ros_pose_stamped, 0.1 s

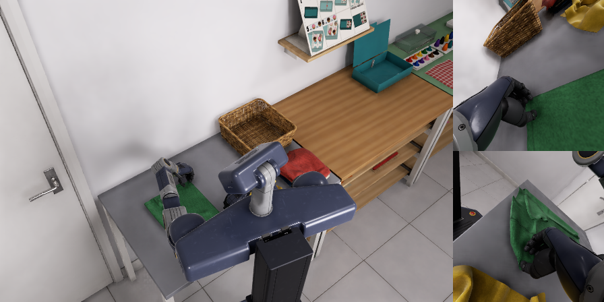R 394 -92 816, -1 3 -100, -20 98 3, 22, tips 15 29 124, 21 65 126, 4 66 125, -12 66 122, -28 68 109. L 653 55 816, 2 -3 -100, -46 89 -3, 22, tips 15 -29 125, 21 -65 125, 4 -66 125, -12 -66 121, -27 -68 109. Base. Camera -603 373 2389, 63 -26 -73, -39 -92 0
right_pose: {position: {x: 0.3943, y: -0.0920, z: 0.8162}, orientation: {x: 0.103, y: -0.995, z: -0.016, w: 0.002}}
right_gripper: {position: 0.0216}
right_thumb: {thumb_x: 0.0148, thumb_y: 0.0286, thumb_z: 0.1240}
right_index: {index_x: 0.0208, index_y: 0.0649, index_z: 0.1257}
right_middle: {middle_x: 0.0040, middle_y: 0.0656, middle_z: 0.1253}
right_ring: {ring_x: -0.0122, ring_y: 0.0659, ring_z: 0.1220}
right_little: {little_x: -0.0280, little_y: 0.0679, little_z: 0.1093}
left_pose: {position: {x: 0.6532, y: 0.0550, z: 0.8163}, orientation: {x: -0.238, y: 0.971, z: -0.015, w: 0.005}}
left_gripper: {position: 0.0219}
left_thumb: {thumb_x: 0.0152, thumb_y: -0.0286, thumb_z: 0.1246}
left_index: {index_x: 0.0210, index_y: -0.0654, index_z: 0.1254}
left_middle: {middle_x: 0.0040, middle_y: -0.0657, middle_z: 0.1251}
left_ring: {ring_x: -0.0124, ring_y: -0.0662, ring_z: 0.1212}
left_little: {little_x: -0.0275, little_y: -0.0678, little_z: 0.1090}
base: {forward: 0.0000, left: 0.0000, turn_left: 0.000}

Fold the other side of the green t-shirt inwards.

right_pose: {position: {x: 0.3940, y: -0.0920, z: 0.8135}, orientation: {x: 0.103, y: -0.995, z: -0.018, w: 0.003}}
right_gripper: {position: 0.0234}
right_thumb: {thumb_x: 0.0157, thumb_y: 0.0270, thumb_z: 0.1245}
right_index: {index_x: 0.0208, index_y: 0.0658, index_z: 0.1248}
right_middle: {middle_x: 0.0040, middle_y: 0.0656, middle_z: 0.1247}
right_ring: {ring_x: -0.0122, ring_y: 0.0660, ring_z: 0.1220}
right_little: {little_x: -0.0280, little_y: 0.0680, little_z: 0.1093}
left_pose: {position: {x: 0.6520, y: 0.0548, z: 0.8120}, orientation: {x: -0.238, y: 0.971, z: -0.015, w: 0.003}}
left_gripper: {position: 0.0229}
left_thumb: {thumb_x: 0.0144, thumb_y: -0.0283, thumb_z: 0.1243}
left_index: {index_x: 0.0208, index_y: -0.0649, index_z: 0.1249}
left_middle: {middle_x: 0.0041, middle_y: -0.0661, middle_z: 0.1252}
left_ring: {ring_x: -0.0124, ring_y: -0.0664, ring_z: 0.1212}
left_little: {little_x: -0.0274, little_y: -0.0677, little_z: 0.1090}
